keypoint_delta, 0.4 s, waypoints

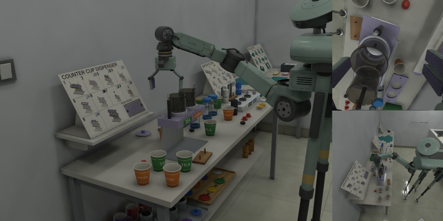R -13 354 1488, 0 100 0, -97 0 26, 120. Base. Camera 682, -1 29 96, 100 4 0

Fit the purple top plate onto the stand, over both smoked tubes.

R500500500500500500500500500 B508496490
